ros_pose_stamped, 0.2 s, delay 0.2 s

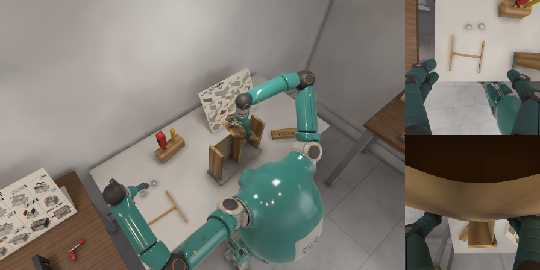R 355 -105 334, 0 -5 -100, 100 5 0, 82, tips 0 -52 145, 12 42 145, -12 53 147. L 342 504 402, 27 -23 -93, 5 -97 25, 112, tips 0 65 146, 12 -64 147, -12 -64 147. Base. Camera -181 536 1403, 48 -36 -80, -61 -79 -2
right_pose: {position: {x: 0.3553, y: -0.1046, z: 0.3338}, orientation: {x: 0.689, y: 0.724, z: -0.017, w: 0.019}}
right_gripper: {position: 0.0820}
right_thumb: {thumb_x: 0.0000, thumb_y: -0.0516, thumb_z: 0.1453}
right_index: {index_x: 0.0115, index_y: 0.0420, index_z: 0.1454}
right_middle: {middle_x: -0.0115, middle_y: 0.0530, middle_z: 0.1466}
left_pose: {position: {x: 0.3416, y: 0.5036, z: 0.4021}, orientation: {x: 0.983, y: 0.040, z: 0.134, w: 0.121}}
left_gripper: {position: 0.1119}
left_thumb: {thumb_x: 0.0000, thumb_y: 0.0652, thumb_z: 0.1456}
left_index: {index_x: 0.0115, index_y: -0.0640, index_z: 0.1469}
left_middle: {middle_x: -0.0115, middle_y: -0.0637, middle_z: 0.1468}
base: {forward: 0.0000, left: 0.0000, turn_left: 0.000}

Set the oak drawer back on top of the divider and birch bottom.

right_pose: {position: {x: 0.3553, y: -0.1047, z: 0.3702}, orientation: {x: 0.689, y: 0.724, z: -0.018, w: 0.020}}
right_gripper: {position: 0.0674}
right_thumb: {thumb_x: 0.0000, thumb_y: -0.0095, thumb_z: 0.1372}
right_index: {index_x: 0.0115, index_y: 0.0157, index_z: 0.1423}
right_middle: {middle_x: -0.0115, middle_y: 0.0160, middle_z: 0.1416}
left_pose: {position: {x: 0.3412, y: 0.5035, z: 0.4022}, orientation: {x: 0.983, y: 0.040, z: 0.134, w: 0.121}}
left_gripper: {position: 0.1125}
left_thumb: {thumb_x: 0.0000, thumb_y: 0.0659, thumb_z: 0.1457}
left_index: {index_x: 0.0115, index_y: -0.0639, index_z: 0.1468}
left_middle: {middle_x: -0.0115, middle_y: -0.0636, middle_z: 0.1467}
base: {forward: 0.0000, left: 0.0001, turn_left: 0.000}
